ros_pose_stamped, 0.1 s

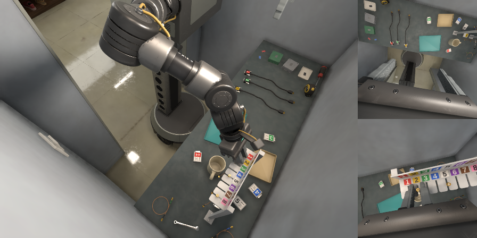R 614 -466 397, 50 2 -87, 3 -100 0, 15. L 457 -22 636, 0 0 -100, 0 -100 0, 110. Base. Camera 575 -757 1018, -30 39 -87, 79 61 0
right_pose: {position: {x: 0.6144, y: -0.4658, z: 0.3974}, orientation: {x: -0.966, y: -0.015, z: -0.258, w: 0.004}}
right_gripper: {position: 0.0151}
left_pose: {position: {x: 0.4566, y: -0.0216, z: 0.6363}, orientation: {x: -1.000, y: 0.000, z: 0.000, w: 0.000}}
left_gripper: {position: 0.1100}
base: {forward: 0.0000, left: 0.0000, turn_left: 0.000}

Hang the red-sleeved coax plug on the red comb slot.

right_pose: {position: {x: 0.6141, y: -0.4658, z: 0.3975}, orientation: {x: -0.966, y: -0.015, z: -0.259, w: 0.004}}
right_gripper: {position: 0.0221}
left_pose: {position: {x: 0.4566, y: -0.0215, z: 0.6363}, orientation: {x: -1.000, y: 0.000, z: 0.000, w: 0.000}}
base: {forward: -0.0001, left: 0.0000, turn_left: 0.000}
